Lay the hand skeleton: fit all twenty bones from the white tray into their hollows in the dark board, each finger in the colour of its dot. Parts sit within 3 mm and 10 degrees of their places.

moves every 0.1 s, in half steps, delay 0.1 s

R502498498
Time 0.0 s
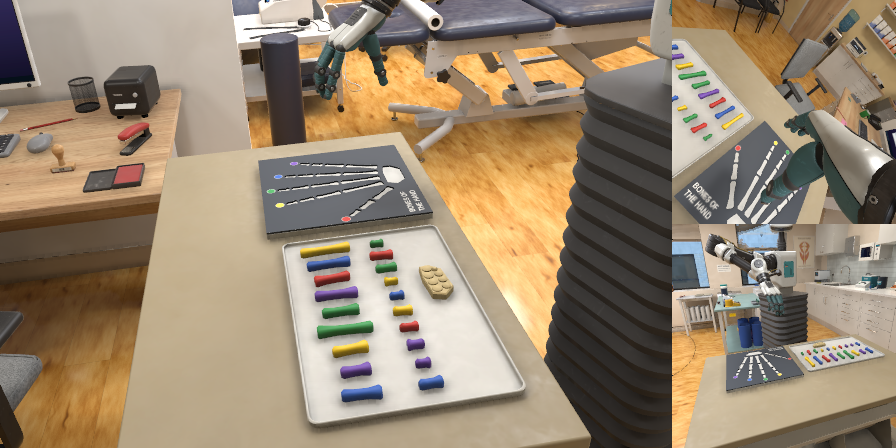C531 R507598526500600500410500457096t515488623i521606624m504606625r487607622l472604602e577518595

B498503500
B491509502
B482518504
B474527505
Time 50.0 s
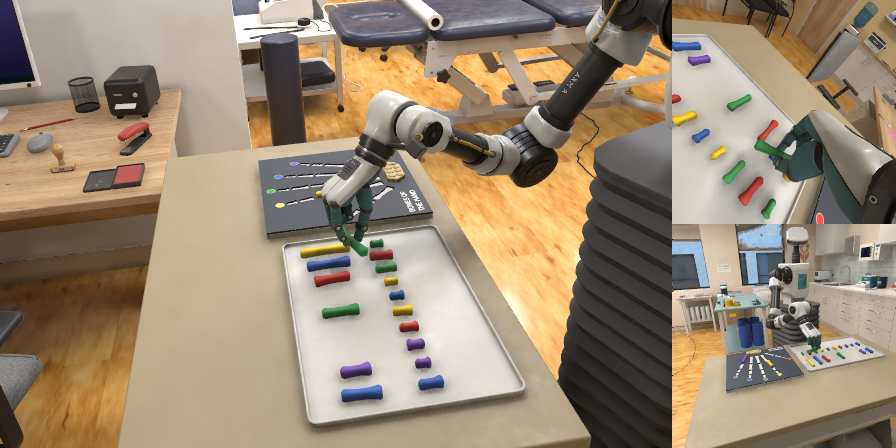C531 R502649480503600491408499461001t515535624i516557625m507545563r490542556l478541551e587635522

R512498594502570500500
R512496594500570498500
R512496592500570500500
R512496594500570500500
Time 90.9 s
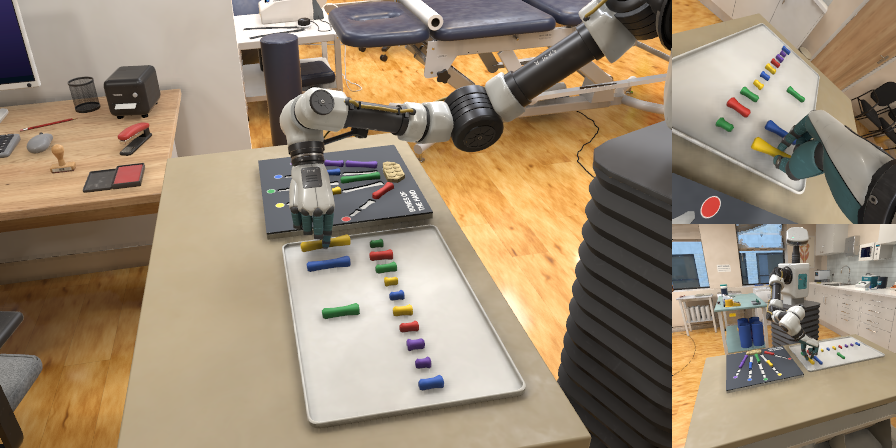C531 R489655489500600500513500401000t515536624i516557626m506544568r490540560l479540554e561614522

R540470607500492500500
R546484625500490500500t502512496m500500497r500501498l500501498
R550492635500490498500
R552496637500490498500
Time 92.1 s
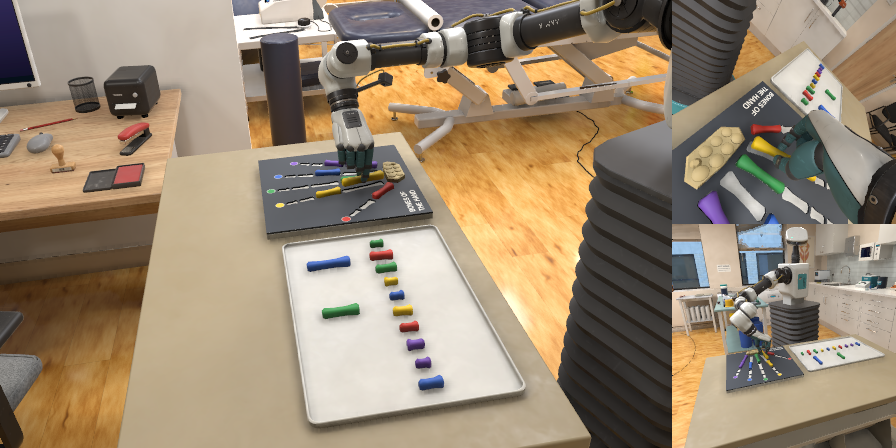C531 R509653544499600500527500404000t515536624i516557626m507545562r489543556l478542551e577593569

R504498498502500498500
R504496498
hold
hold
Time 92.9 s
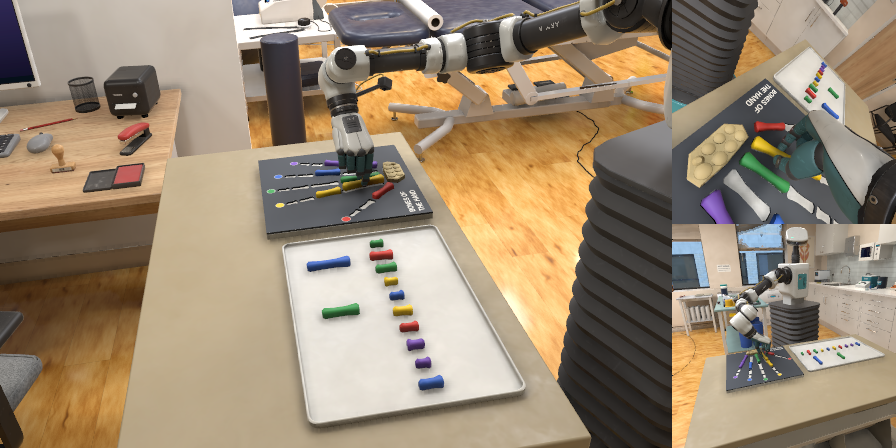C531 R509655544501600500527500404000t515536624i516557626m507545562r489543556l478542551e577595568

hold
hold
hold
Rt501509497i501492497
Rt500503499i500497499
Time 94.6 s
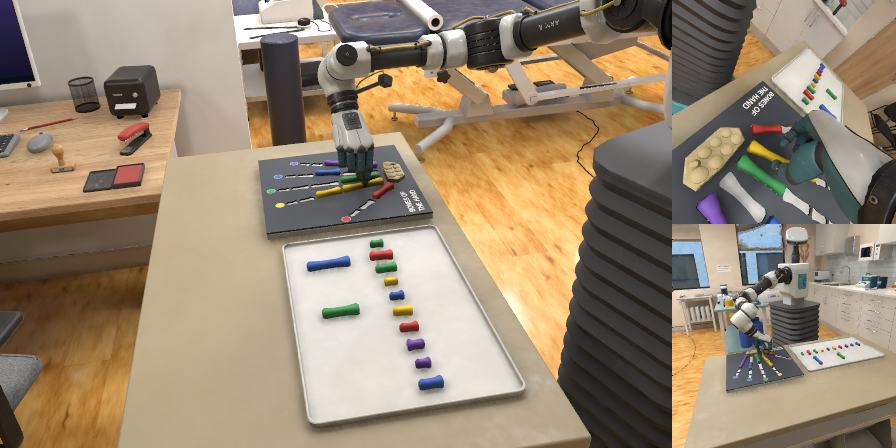C531 R508652543500600500526500404011t515528624i515566626m507544572r490541564l478540558e577594569

R513482416498508510500r500499501
R514488394496512512500l500499501
R518494380496514514500m500500501r500499501
R518496374496514516500
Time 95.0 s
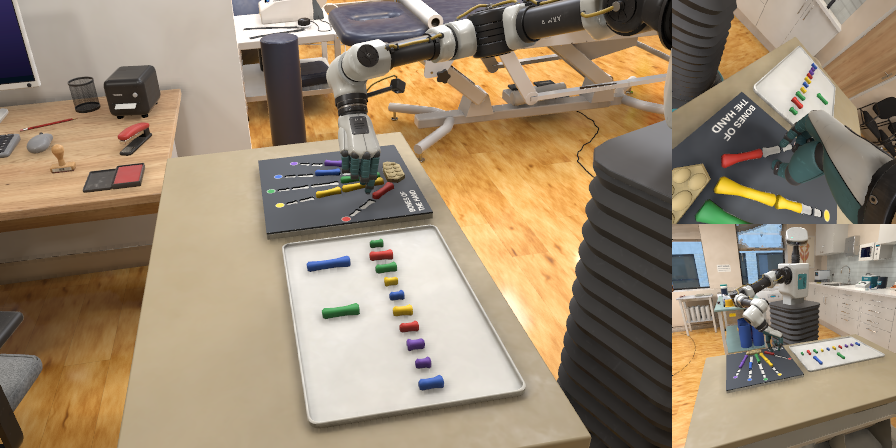C531 R510650526493600499520501402011t515528624i515566626m506544574r490540566l478539559e580589573

R518498368496514516500l501500501
R516498370496514516500
R516500372496514516500
R514502382496514516500
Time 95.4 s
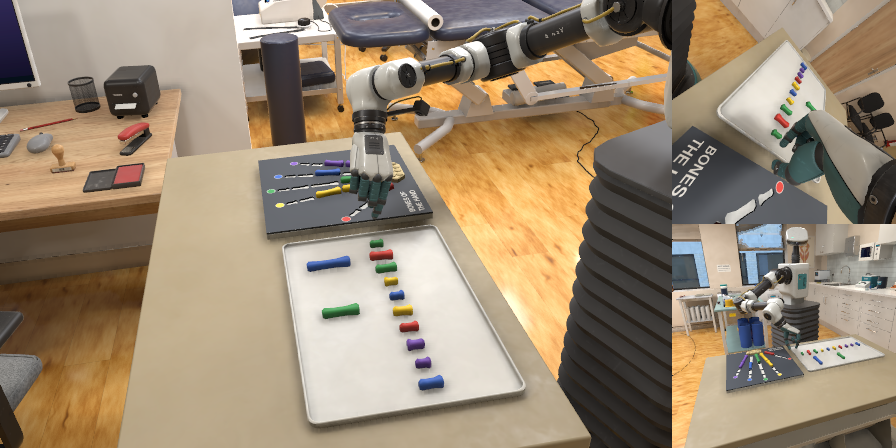C531 R513650502483599499511501401011t515528624i515566626m506544574r490540566l479539560e583600569

R512506396498512514500
R511514420498508510500
R509522446500506506500
R506526472
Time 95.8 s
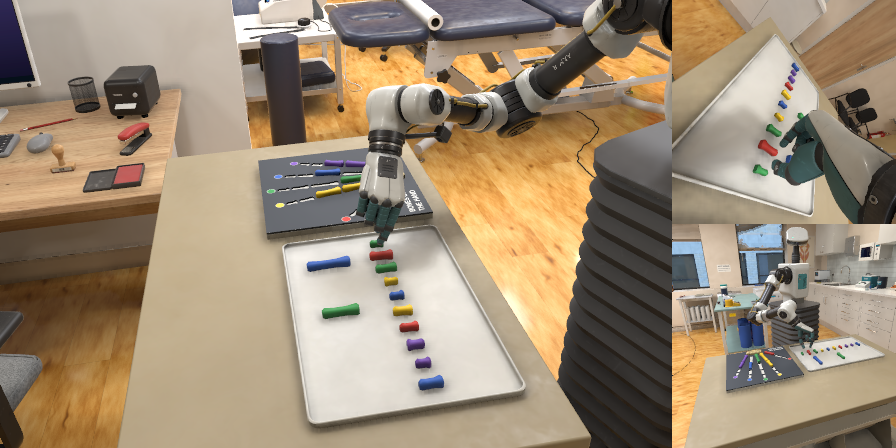C531 R515652483475597499504500400011t515528624i515566626m506544574r490540566l479539560e587623551

R502528490
R502522498500500502500
R502518500
R502508498
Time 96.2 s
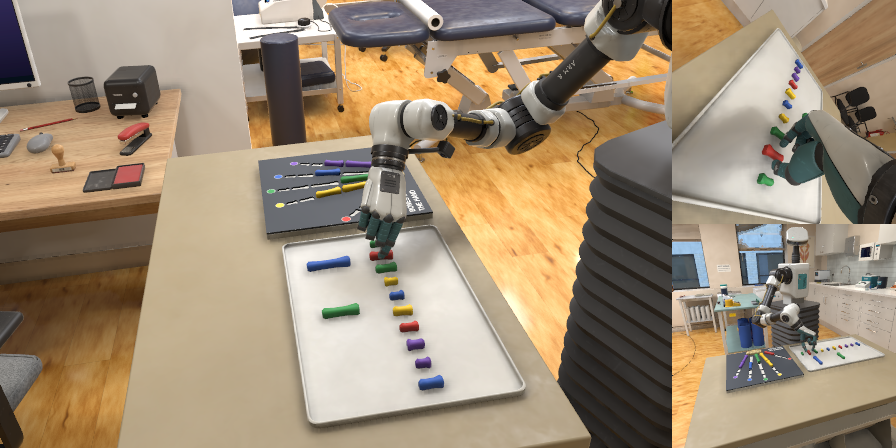C531 R515657481474597499503500400011t515528624i515566626m506544574r490540566l479539560e590629544

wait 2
R502498500
hold
R502500500t500505500i500494500
R502502498
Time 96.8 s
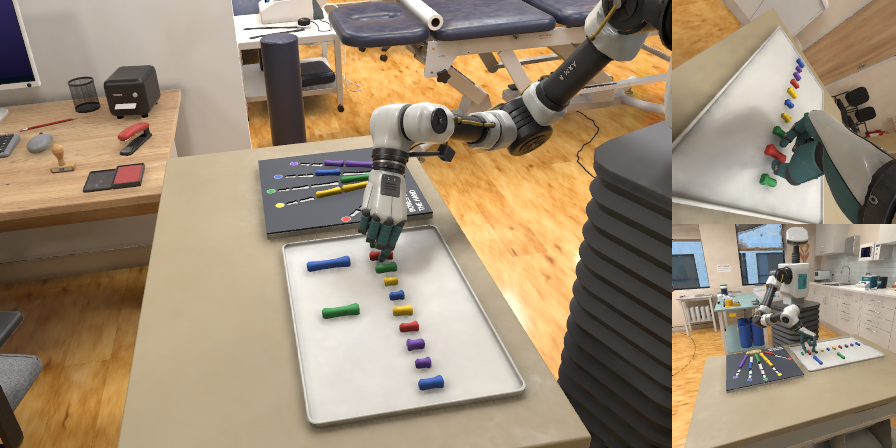C531 R515658481474597499503500400011t515528624i515566626m506544574r490540566l479539560e591629544

R502504498t500505500i501494500
Rt500504500i501494500
Rt500504500i501494500
Rt500501500i500498500
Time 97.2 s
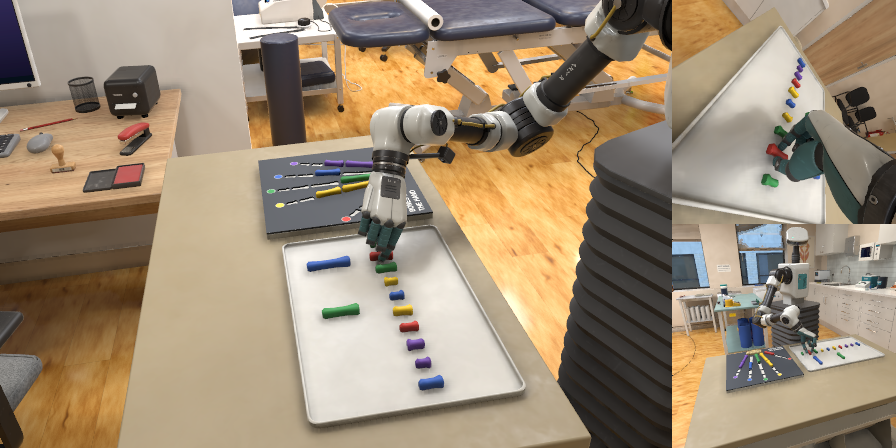C531 R515659481474597499503500400002t515534624i516559626m506544574r490540566l479539560e591630544

Rt500504499i500495498m500500499r500500499l500500499
Rt501509497i501491496m500500497r500500497l500500497
Rt501512496i502488495l501500497
Ri502489496m500500497r500500497
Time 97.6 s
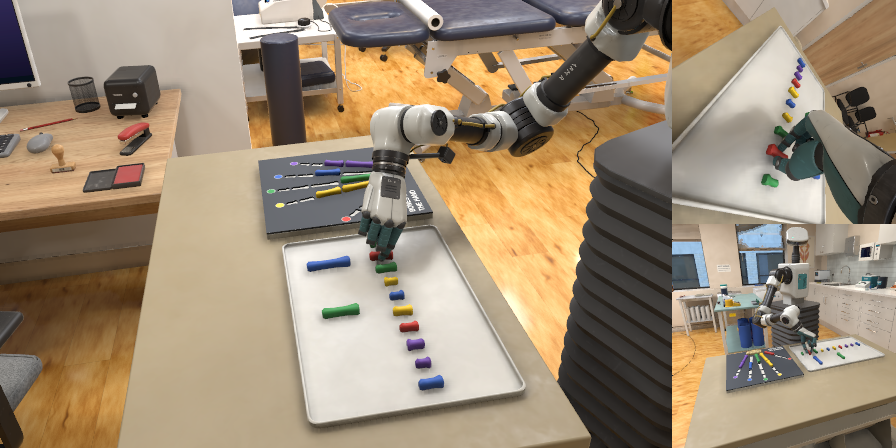C531 R515659481474597499503500400000t515535624i516557625m506544572r490540564l479539558e591630544

Rt501512496i502488496m500500497r500500497l501501498
R500498498m500500497l501500498
Rm500500497r500500497l500500498
Rm500500497r500500497l500500498
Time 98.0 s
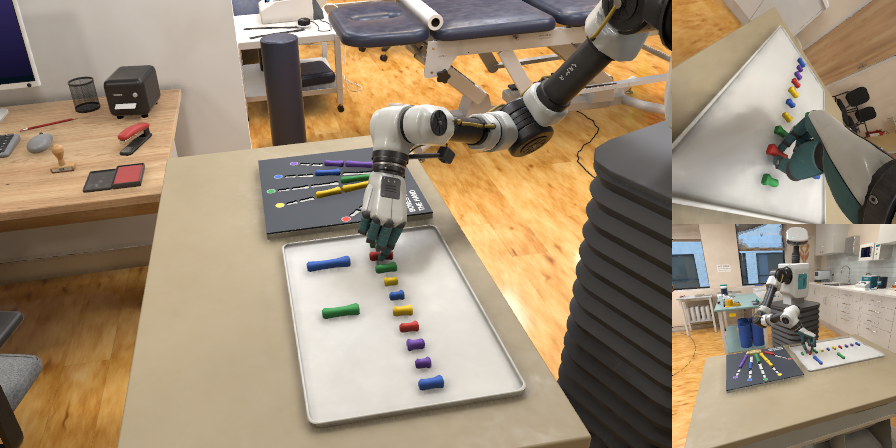C531 R515659481474597499503500400000t515535624i516557625m506544569r490540561l479540555e591630543

hold
Rm500500497r500501497l500501498
hold
Rm500500497l500501498
R502490498
R502480500m500501498r500502499l500501499
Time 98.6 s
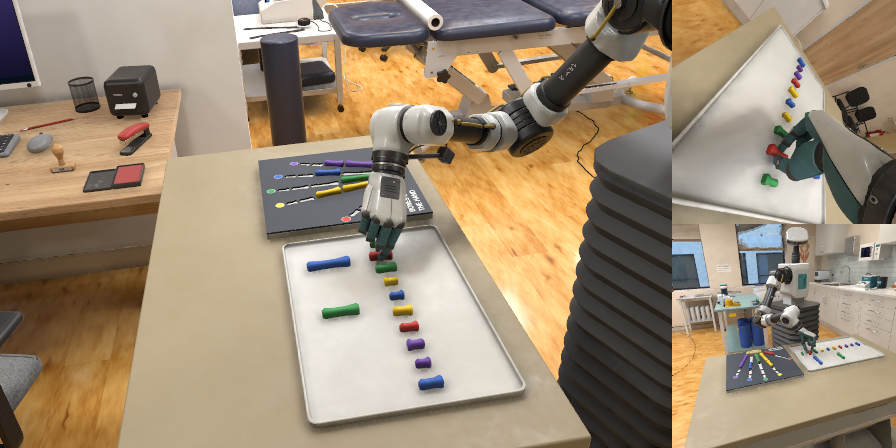C531 R515659481474597499503500400000t515535624i516557626m506544565r490540557l478541552e591630543

R500464508500496500500
R498456522500488500500
R497456542500478500500
R497464562500468500500
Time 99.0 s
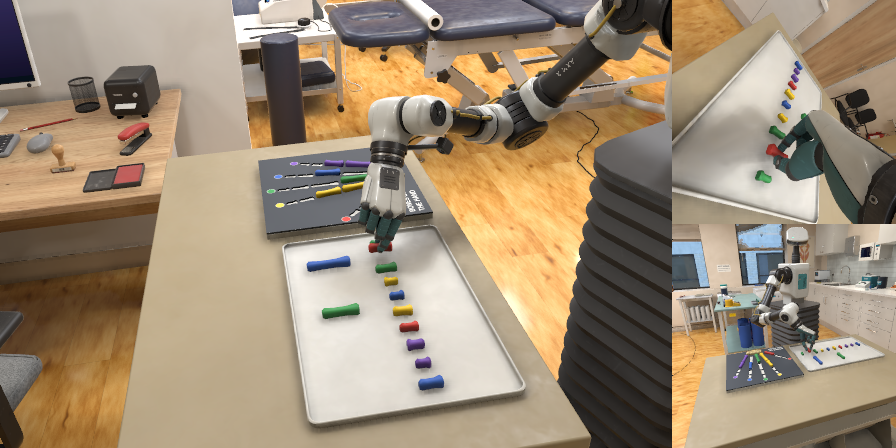C531 R514654483474597498506500400001t515535624i516557626m506545563r490542556l478542551e588626548

R496474586502456500500
R492484602500446500500
R490492610500440500500
R488496612498440500500
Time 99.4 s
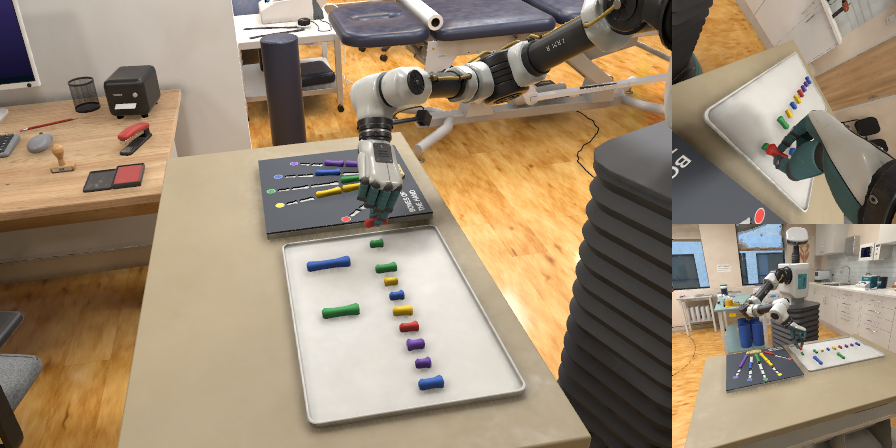C531 R513650500475597491537501407001t515535624i516557626m506545563r490542556l478542551e581603566

R490498606500442500500
R492504594500448498500
R495512576500458498500
R499518556500470498500
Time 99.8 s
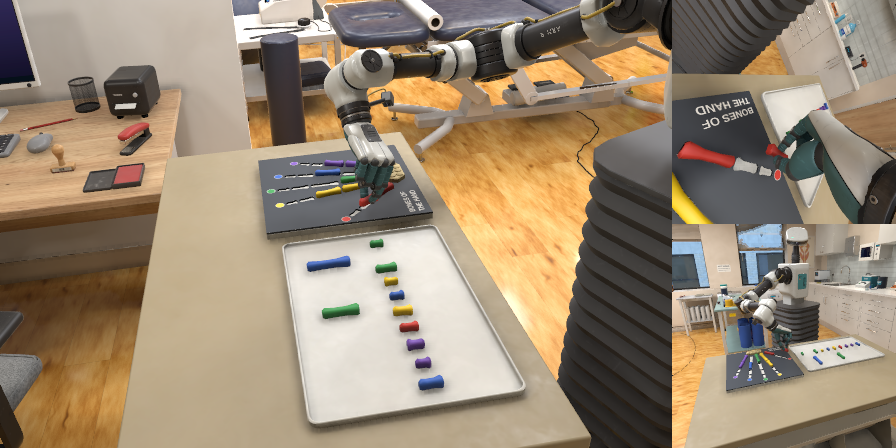C531 R511650518479596483565500424001t515535624i516557626m506545563r490542556l478542551e578599566

R501522530502482500500
R502520510
R504514500
hold
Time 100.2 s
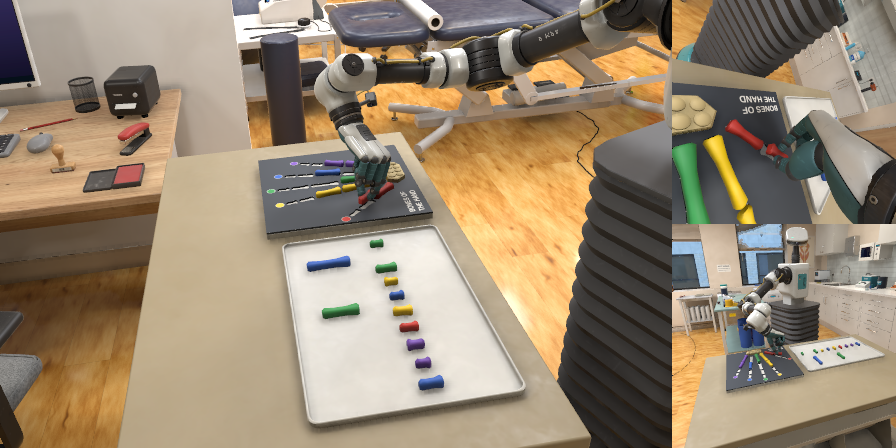C531 R510654525482596480575500434001t515535624i516557626m506545563r490542556l478542551e576603562

hold
hold
R502500500
R502504500
R502506500500502500500
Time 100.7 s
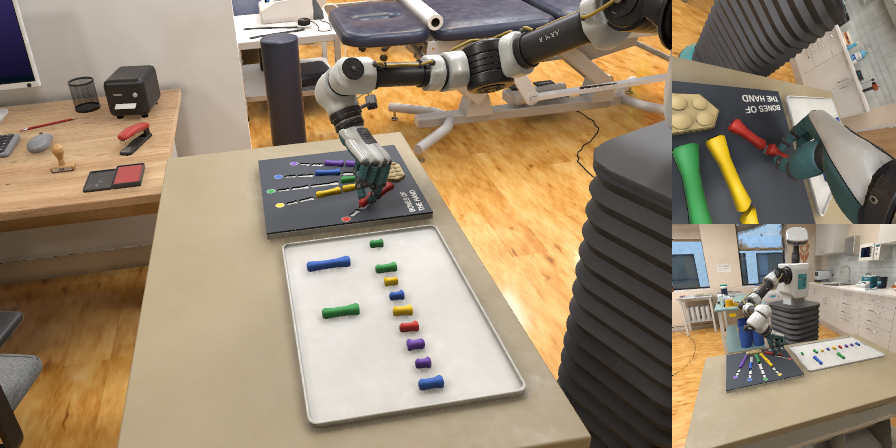C531 R510655526483596480575500434001t515535624i516557626m506545563r490542556l478542551e576603562

R502504500
hold
hold
R502498498t501509497i502491497
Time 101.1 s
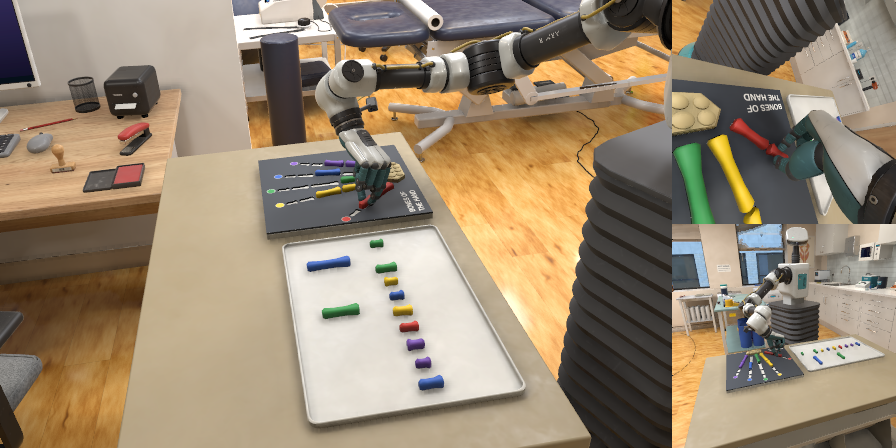C531 R510656526482596480574500433001t515535624i516557626m506545563r490542556l478542551e576604561

Rt500503499i500497499
Rt500499500i500501500
Rt500497500i499503500
Rt500495500i499505500
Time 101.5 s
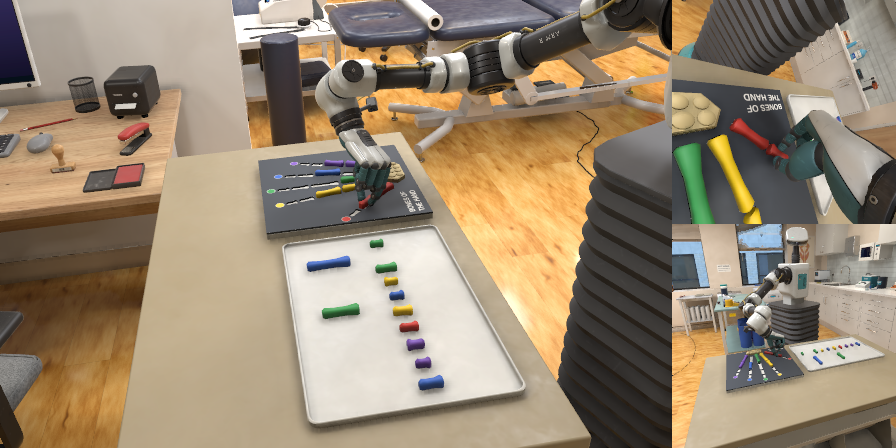C531 R510656526482596480574500433003t515534624i516557626m506545563r490542556l478542551e576604561

Rt500493500i499509500m500498504r500500503l500498504
Rt500496500i499510500m500499504r500499504l500499503
Ri499509500m500499507r500498507l501498505
Rm500500504l501500503
